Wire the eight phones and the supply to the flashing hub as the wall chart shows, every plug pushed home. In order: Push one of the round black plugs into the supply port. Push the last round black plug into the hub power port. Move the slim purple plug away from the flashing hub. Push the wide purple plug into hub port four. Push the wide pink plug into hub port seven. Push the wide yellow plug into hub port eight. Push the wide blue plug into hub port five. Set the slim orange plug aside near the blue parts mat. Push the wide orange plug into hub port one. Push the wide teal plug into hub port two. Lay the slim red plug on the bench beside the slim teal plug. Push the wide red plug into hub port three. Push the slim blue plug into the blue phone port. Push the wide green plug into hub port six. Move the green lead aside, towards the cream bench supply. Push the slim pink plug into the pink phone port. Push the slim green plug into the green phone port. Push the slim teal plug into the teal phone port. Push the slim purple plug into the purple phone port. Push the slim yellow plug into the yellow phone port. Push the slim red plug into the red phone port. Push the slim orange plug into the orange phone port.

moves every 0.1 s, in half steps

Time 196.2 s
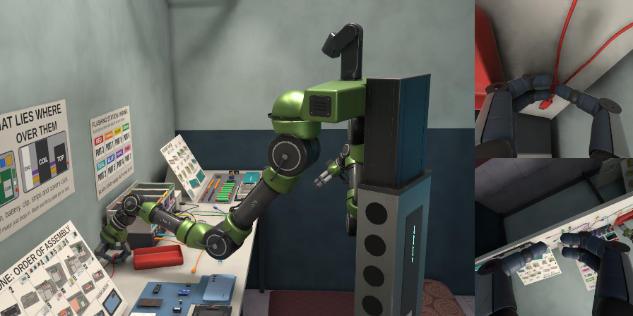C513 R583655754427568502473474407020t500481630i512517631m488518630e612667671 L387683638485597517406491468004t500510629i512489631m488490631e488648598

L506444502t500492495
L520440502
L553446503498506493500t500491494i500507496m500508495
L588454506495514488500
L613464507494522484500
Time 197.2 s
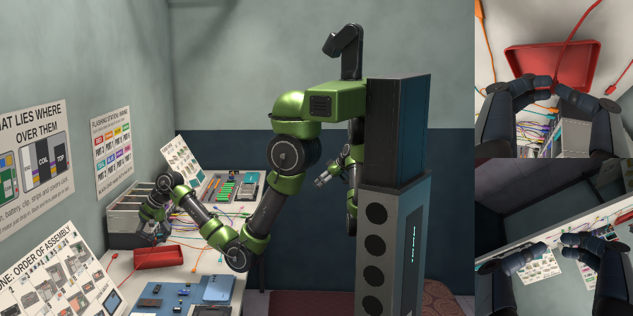C513 R583655754427568502473474407020t500481630i512517631m488518630e612667671 L426667639502599514400502496003t500510629i512489631m488489631e503658594

L638524500503544503500
L637534497506542508500t500487491i500511494m500512494
L636544493509542511500t500486490m500512493
L629550493511538512500
L607548492512532510500t500485489i500512492m500513492
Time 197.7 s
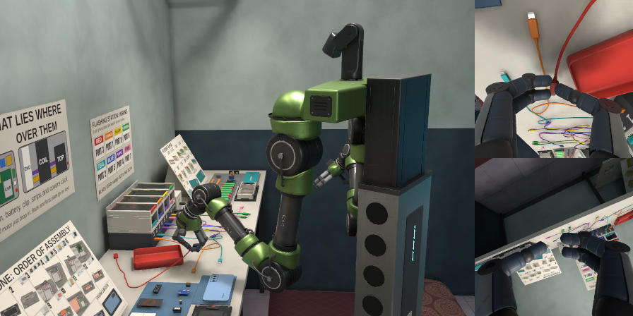C513 R583655754427568502473474407020t500481630i512517631m488518630e612667671 L459675638500598519405494530003t500510628i512489631m488489631e529667579

L580542497509522505500
L554540520506512502500t500486490i500512493m500512493
L537540544502506501500t500489492i500509494m500510494
L525536556
L521532554
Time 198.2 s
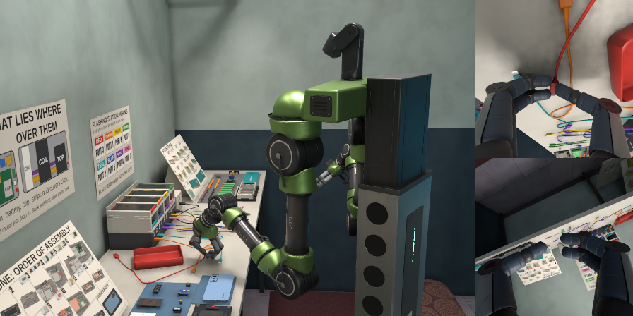C513 R583655754427568502473474407020t500481630i512517631m488518630e612666671 L469682643499597522408491538003t500510628i512489631m488489631e540668570

L515524540
L510518528
hold
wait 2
Lt500491494i500507496m500508496
Lt500497498i500502499m500503499
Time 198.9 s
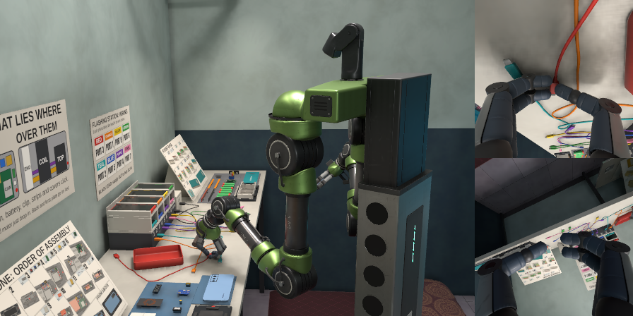C513 R583655754427568502473474407020t500481630i512517631m488518630e612666671 L472685648499597522408491538003t500510628i512489631m488489631e539668571

Lt500501500i500499500m500499500
Lt500502500i500498500m500498500
Lt500504500i500496500m500496500
Lt500505500i500495500m500495500
Lt500507501i500494500m500494500
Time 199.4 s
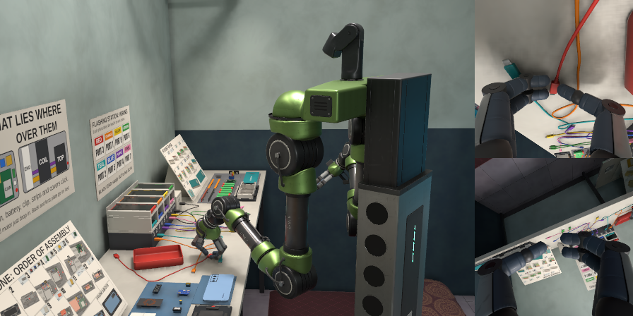C513 R583655754427568502473474407020t500481630i512517631m488518630e612667671 L472685648499597522408491538012t500514628i512485631m488485631e539668571

hold
hold
Li500499500
L499502502t500501500m500500499
L499490498
L498478493
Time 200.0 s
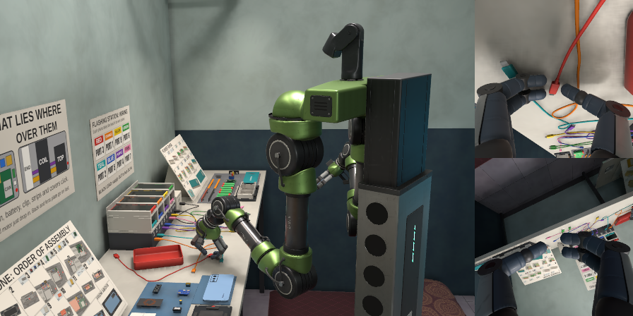C513 R583655754427568502473474407020t500481630i512517631m488518630e612667671 L472685648500597522408491538020t500519629i512482631m488482631e539668571

L497480495
hold
L499500502
hold
hold
R499502502 L501500502
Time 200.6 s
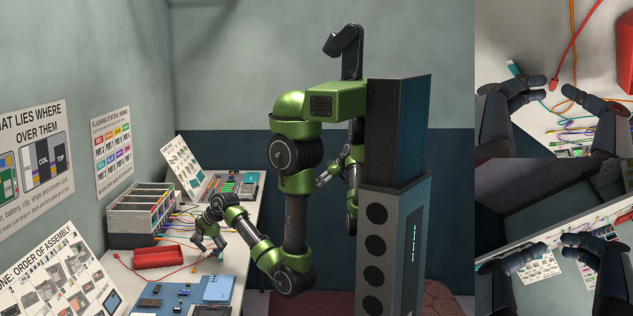C513 R583655754427568502473474407020t500481630i512517631m488518630e612666671 L471682647499597522408491538020t500519629i512482631m488482630e538668571

R499494502e499490496 L501494502e506490493
R499482504e499478496 L499482502e506478493
R501470504e500464494 L499468502e506464493
R501460504e499456496 L499458502e506456495
R501448502e500452500 L501448504e503452497
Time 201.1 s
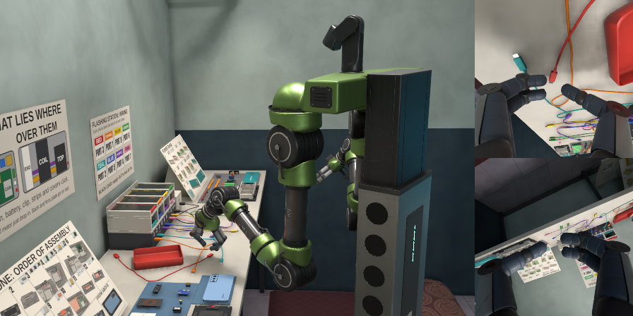C513 R583648754427568502473474407020t500481630i512517631m488518630e612661671 L471675647499597522408491538020t500519629i512482631m488482630e538663571

R499444502e501450502 L501444504e501450498
R499444504e499450502 L499444504e502450499
R499450504e501450498 L499448502e504450495
R499454504e499450496 L499452502e504450495
R501458502e500452494 L501456502e506450493
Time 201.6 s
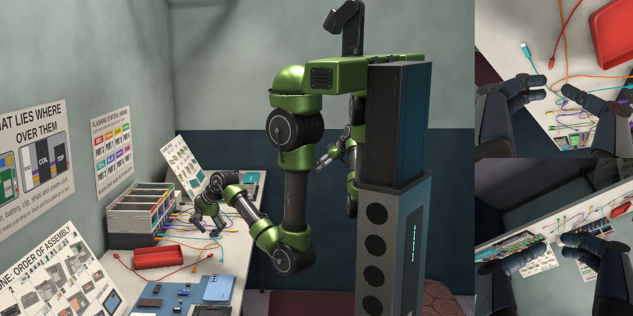C513 R583635754427568502473474407020t500481630i512517631m488518630e612650673 L471662647499597522408491538020t500519629i512482631m488482630e538651572

R501456502e500452494 L499456502e506450493
R501454504e499452496 L499454504e506450493
R499454504e500450494 L499454504e506450493
R499454504e500450494 L501454504e506450493
R499454504e500450494 L501452502e506450493
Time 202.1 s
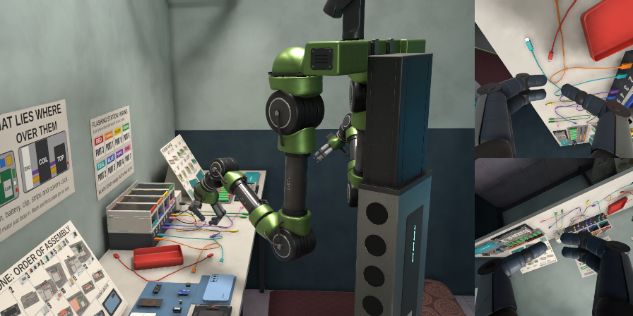C513 R583624754427568502473474407020t500481630i512517631m488518630e612638672 L471651647499597522408491538020t500519629i512482631m488482630e538640572

R499454504e500450494 L499452502e506450493
R499456504e500450494 L499454502e506450493
R501456502e500452494 L499454504e506450493
R501454502e500452494 L501454504e506450493
R501454504e500452494 L501452504e506450493
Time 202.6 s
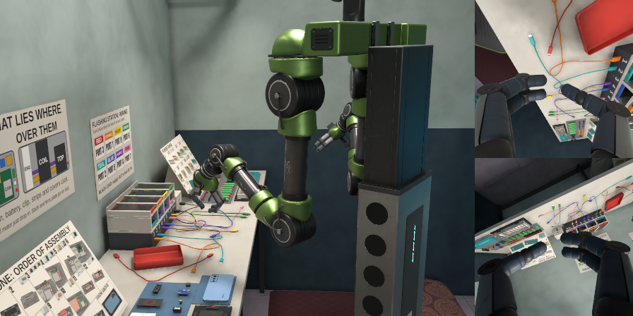C513 R584613754427568502473474407020t500481630i512517631m488518630e612627672 L471640647499597522408491538020t500519629i512482631m488482630e538629572

R499454504e500450494 L499452504e506450493
R499458504e498452491 L499456502e507450492
R499464504e500452487 L499464502e510450488
R499474504e498462485 L499474502e510458488
Re500476487 L499486504e509474490
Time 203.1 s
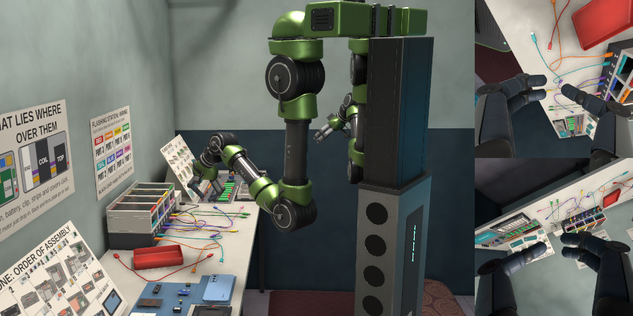C513 R583604754427568502473474407020t500481630i512517631m488518630e612616672 L471631647500597522408491538020t500519629i512482631m488482630e538617572

hold
R501502504
L501502504
hold
hold
hold
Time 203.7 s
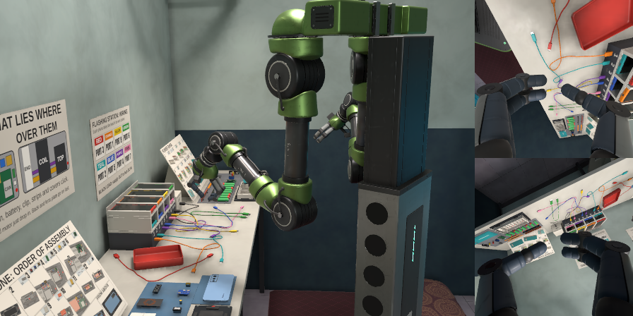C513 R583603754427568502473474407020t500481630i512517631m488518630e612615671 L471630647500597522408491538020t500519629i512482631m488482630e538616571

B500494500
B501481499
B502467499
B502460499
B502463499
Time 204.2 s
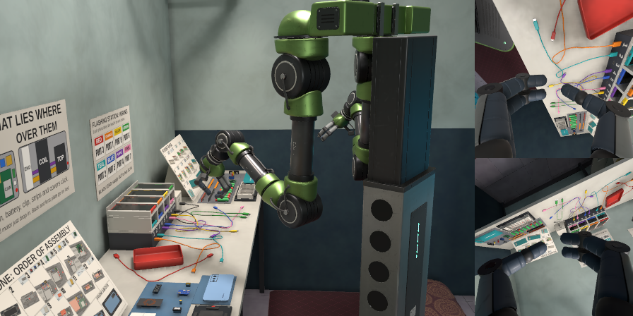C513 R591603763427568502473474407020t500481630i512517631m488518630e620615681 L479630657500597523408491538020t500519629i512482631m488482630e545616581

B501474499
B502488499
B507490499
B517481497
B526468496
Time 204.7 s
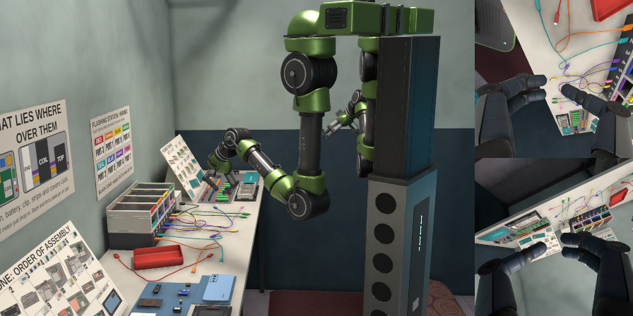C513 R595602772427568503473475407020t500481630i512517631m488518630e624615690 L483630666500597523408491538020t500519629i512482631m488482630e551616591

B531459496
B530458496
B525464496
B517476497
R495488474 B507490499
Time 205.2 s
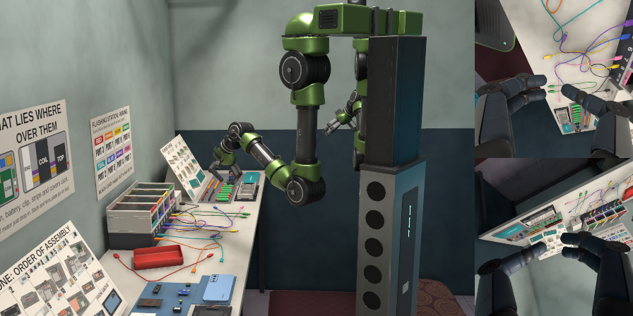C513 R601605802426568503471473408020t500481630i512517631m488518630e627615713 L487631697500598521409491540020t500519629i512482631m488482630e553616615

B505496499
B513492497
B525483494
B535475491
B543468490
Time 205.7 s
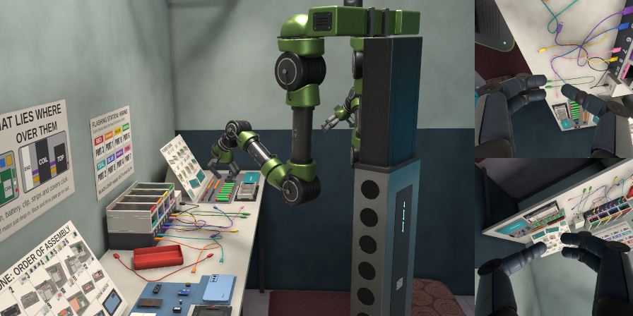C513 R600602809427568505470475408020t500481630i512517631m488518630e626615725 L484630706500597523409491541020t500519629i512482631m488482630e549616628

B548465489
B550464488
B549464488
B546467489
B540471490
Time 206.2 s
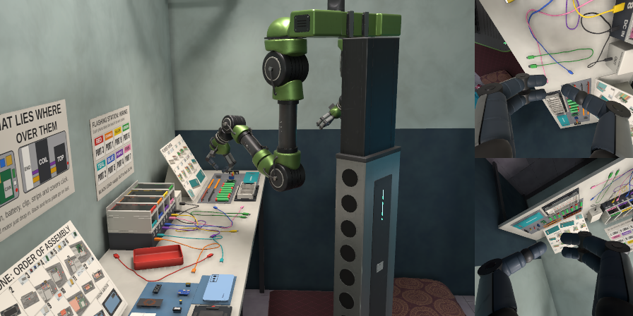C513 R601604843427568508466474410020t500481630i512517631m488518630e623615756 L481631745501598522411491545020t500519629i512482631m488482630e542616662

B533476491
B524482494
B514490496
hold
hold
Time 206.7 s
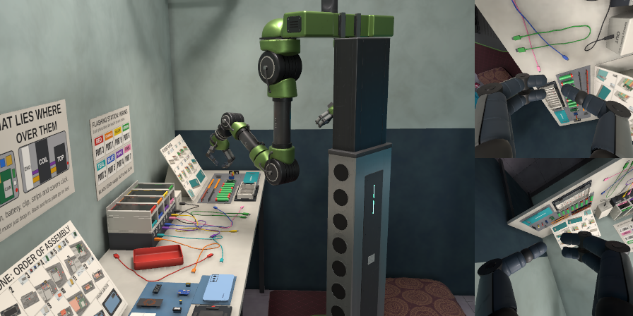C513 R602604857427568509464473411020t500481630i512517631m488518630e622615769 L480631762502598522412491547020t500519629i512482631m488482630e540616677

hold
hold
hold
hold
hold
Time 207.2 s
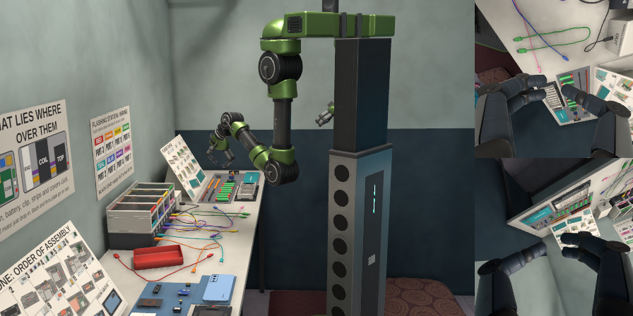C513 R602603856427568509464474411020t500481630i512517631m488518630e622615769 L480630761502598522412491547020t500519629i512482631m488482630e539616677

hold
hold
hold
hold
hold
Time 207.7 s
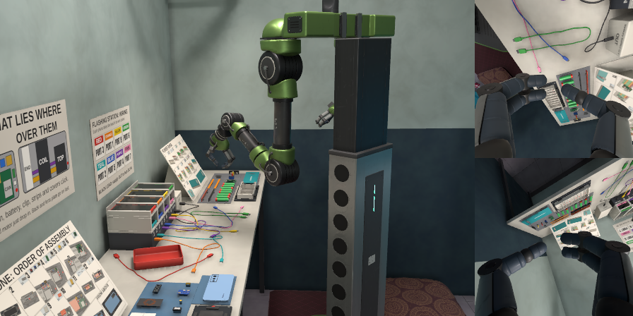C513 R602603856427568509464474411020t500481630i512517631m488518630e622615769 L480630761502597522412491547020t500519629i512482631m488482630e539616677

L481504473499492498500t500502500i500498500m500498500
L458504446497482497500
L433506411495472494500
L418506390493466494500
L412508376493462494500
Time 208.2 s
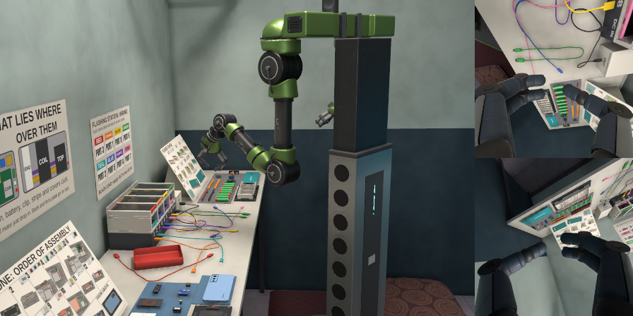C513 R602604856427568509464474411020t500481630i512517631m488518630e622615769 L469631748502598520406495534024t500521629i512480631m488481630e540616677

L411508373493460494500
L413506372495458494500
L414506370497458497500
L414506370497460497500
L414506368498462499500
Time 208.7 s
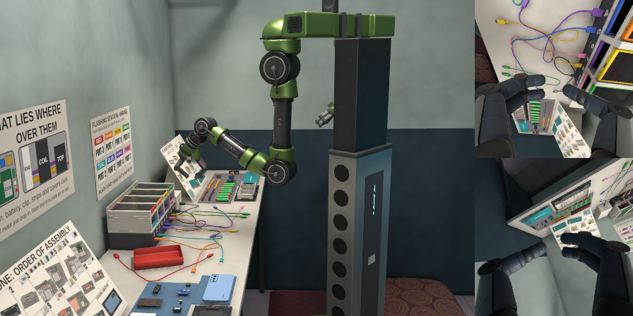C513 R602604856427568509464474411020t500481630i512517631m488518630e622615769 L450632720501598518400500503024t500521629i512480631m488480630e538616678

L416506368498462499500
L417506367500462500500
L417508367499464502500
L417510367499466504500
L418514369501468504500
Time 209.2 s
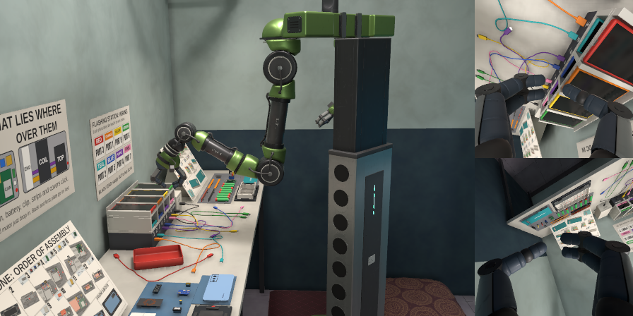C513 R602604856427568509464474411020t500481630i512517631m488518630e622615769 L430634690496598519403501475024t500521629i512480631m488480630e528616679

L418518369501468504500
L416524370501470504500
L415532372500472506500
L413544380498474506500
L414560391498476508500
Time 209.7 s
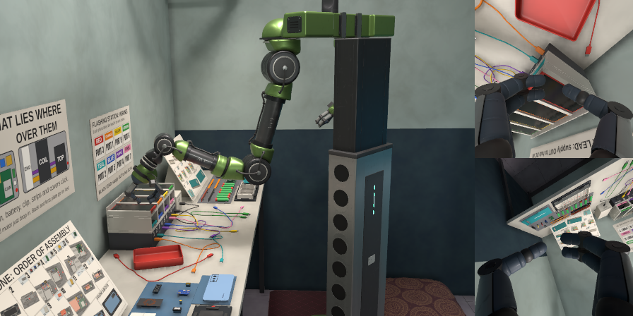C513 R602603856427568509464474411020t500481630i512517631m488518630e622615769 L411640662489598519411499454024t500521629i512480631m488480630e514613674

L412580411496482507500
L416600433496486507500
L419618463493494508500
L430626491493498508500
L448610507493502508500
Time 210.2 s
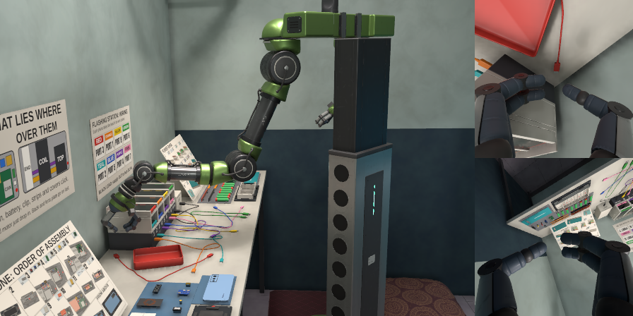C513 R602603856427568509464474411020t500481630i512517631m488518630e622615769 L392662648484598515416494446024t500521629i512480631m488480630e501608669

L466580515496504507500
L481550513
L491528510496502505500
hold
hold
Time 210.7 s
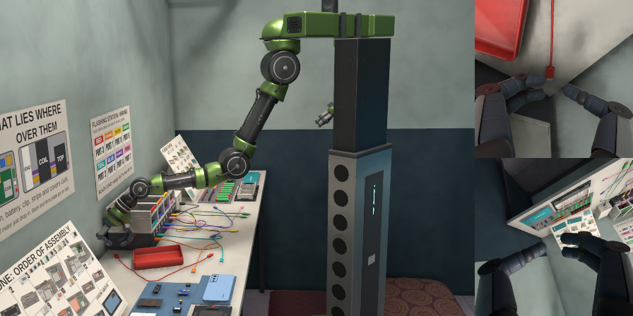C513 R602603856427568509464474411020t500481630i512517631m488518630e622615769 L387674651481597512415490448024t500521629i512480631m488480630e496606669

hold
hold
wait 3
L501500496
L503498497
hold
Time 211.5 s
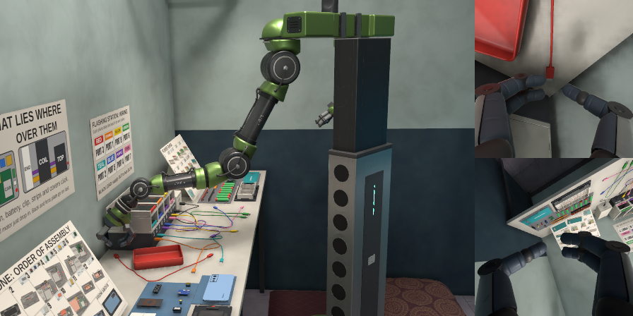C513 R602603856427568509464474411020t500481630i512517631m488518630e622615769 L387674650480597512415489448024t500521629i512480631m488480630e496606669

L502500499
hold
hold
L501518502500488500500
L501536504500478500500
L500548506500478500500
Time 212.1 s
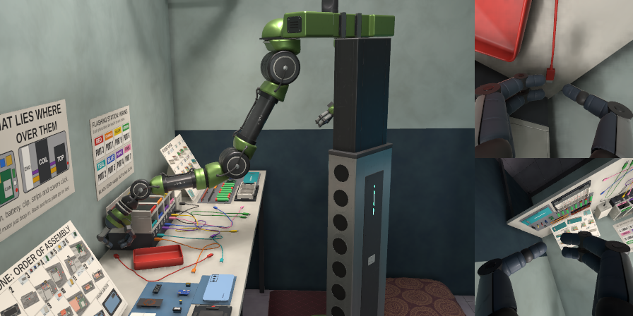C513 R602603856427568509464474411020t500481630i512517631m488518630e622615769 L387676651480597511418489443024t500521629i512480631m488480630e496605670

L501546504
L501540502
L502530501
L501520498
L502514499
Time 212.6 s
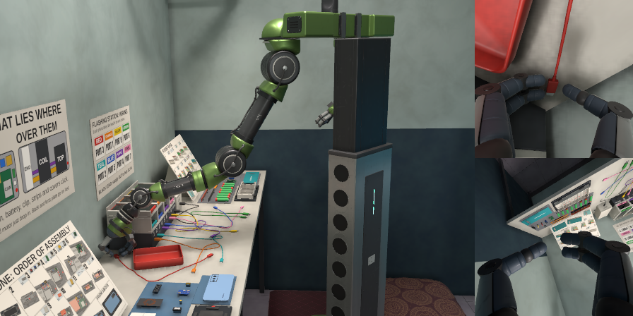C513 R602603856427568509464474411020t500481630i512517631m488518630e622615769 L387685651479597510422490439024t500521629i512480631m488480630e493604670

hold
hold
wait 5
L501500498
L501496498500498500500t500496500i500504500m500504500
Lt500495500i500505500m500505500
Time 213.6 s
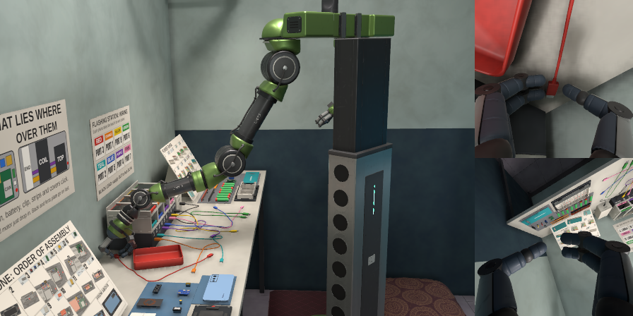C513 R602603856427568509464474411020t500481630i512517631m488518630e622615769 L387685651479597510422490438022t500520629i512481631m488481630e493604670

Lt500495500i500505500
Lt500495500i500505500m500505500
Lt500495500i500505500m500505500
Lt500495500i500505500m500505500
Lt500495500i500505500m500505500
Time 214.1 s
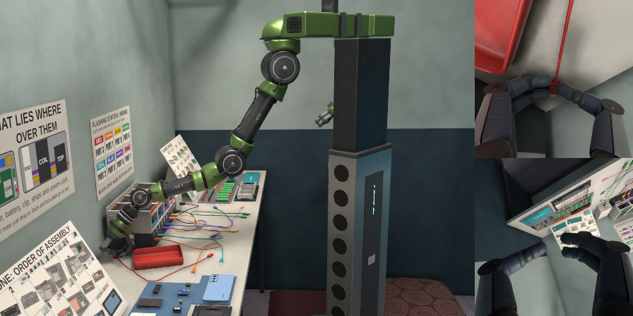C513 R602603856427568509464474411020t500481630i512517631m488518630e622615769 L387685651479597510422490438007t500512629i512489631m488488631e493604670

Lt500495500i500505500m500501500
Lt500500499i500505500
L502502501t500498499i500500499m500502499
Lt500494496i500502498m500506497
Lt500489493i500505496m500509495
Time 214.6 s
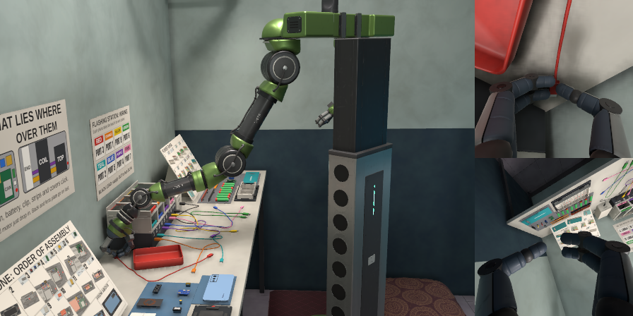C513 R602603856427568509464474411020t500481630i512517631m488518630e622615769 L387685651479597510422489438004t500511630i512493630m488488631e493604670

Lt500486490i500508495m500512493
Lm500513493
Lt500488492
Li500502499m500516491
hold
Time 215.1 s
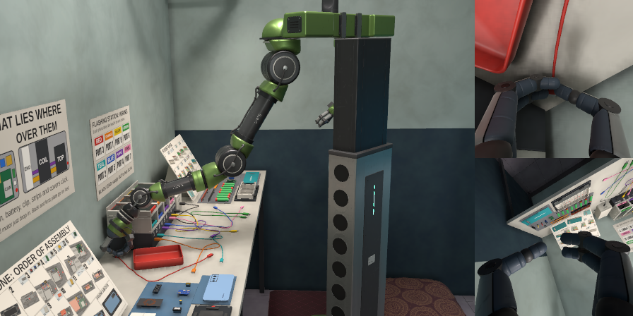C513 R602603856427568509464474411020t500481630i512517631m488518630e622615769 L387684651479597510422489438000t500509628i512499626m488486632e493604670

Lt500490494m500516491
Lt500495497i500501500m500508496
Lt500501500i500499500m500500501
Lt500502500i500498500m500498500
Lt500503500i500497500m500496500
Lt500506500i500491501m500494499
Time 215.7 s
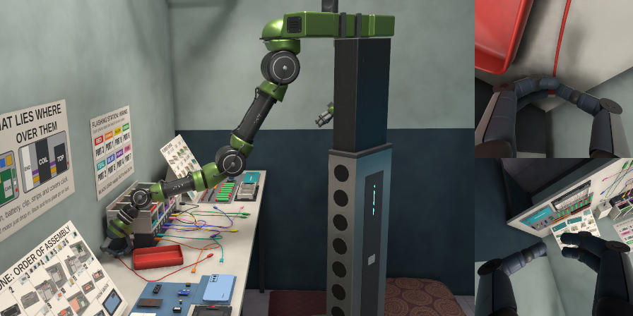C513 R602603856427568509464474411020t500481630i512517631m488518630e622615769 L387685651479597510422490438003t500511628i512498626m488484633e493604670

Lt500510501i500485503m500493499
Li500486503m500497499
Li500490503m500499499
hold
Li500497501
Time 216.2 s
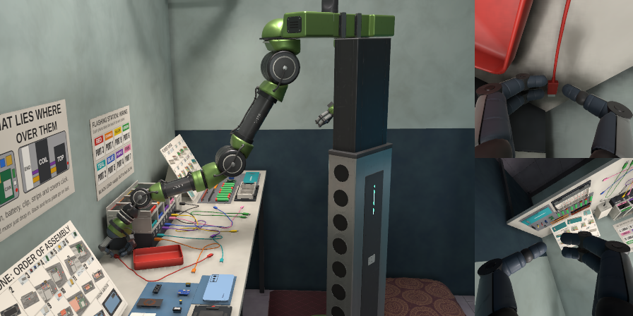C513 R602603856427568509464474411020t500481630i512517631m488518630e622615769 L387685651479597510422489438023t500521629i512481630m488480631e493604670

hold
L502504499
L502506499
hold
L500502500
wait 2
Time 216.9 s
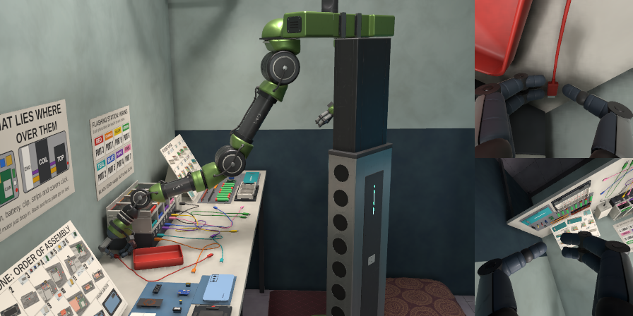C513 R602603856427568509464474411020t500481630i512517631m488518630e622615769 L387685651479597510422489438024t500521629i512480630m488480631e493604670

hold
L499502502500502500500
L497502503
hold
L498502499502502501500
hold
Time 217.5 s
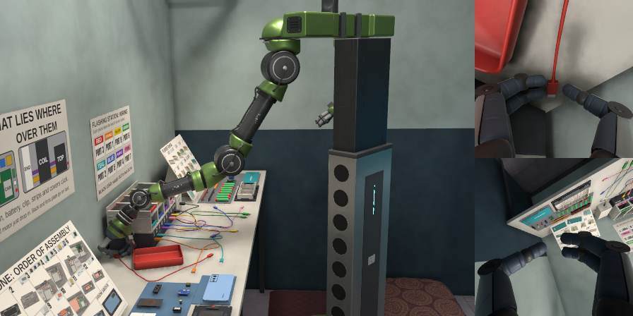C513 R602603856427568509464474411020t500481630i512517631m488518630e622615769 L387685652479597510421490439024t500521629i512480630m488480631e492603670

Li500499501
hold
L502502501
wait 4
L504500501t500496501i500503501m500505500
Lt500495500i500504500
Lt500495500i500505500m500505500
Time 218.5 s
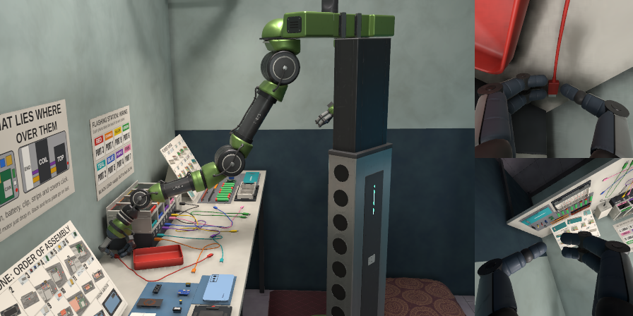C513 R602603856427568509464474411020t500481630i512517631m488518630e622615769 L387685652479597511421490439017t500517630i512483631m488483631e492604670

Lt500495500i500505500m500506500
Lt500495500i500505500m500505500
Lt500495500i500505500m500506500
Lt500499499i500501499m500501499
Lt500497498i500502498m500503498
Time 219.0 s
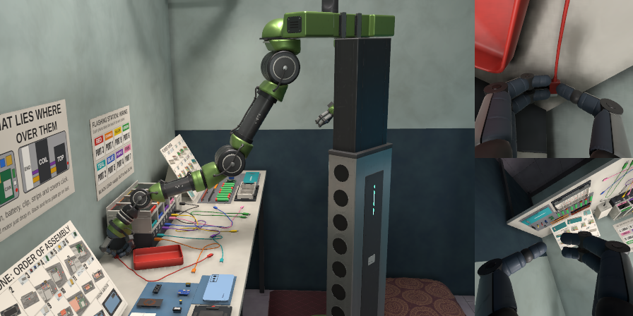C513 R602603856427568509464474411020t500481630i512517631m488518630e622615769 L387685652479597511421490439007t500512629i512488631m488488631e492604670

Lt500497498i500502498
Lt500495498i500504499m500504498
Lm500505498
Lt500495497i500505498
Lt500494497m500506497
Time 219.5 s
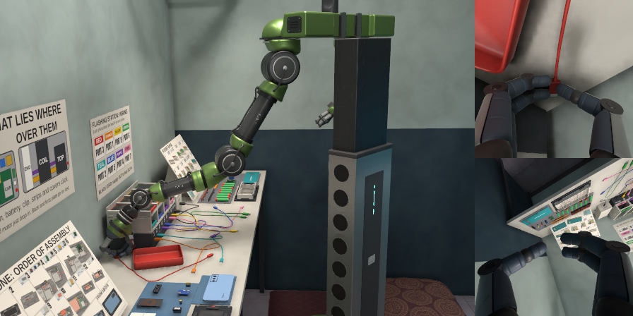C513 R602603856427568509464474411020t500481630i512517631m488518630e622615769 L387685652479597511421490439007t500512629i512488631m488488631e492604670

L502498499i500506497
L503490497t500493496m500507496
L506476493
L510460488500498500500t500492495i500506497
L525432474500494500500t500491495i500507497m500508496
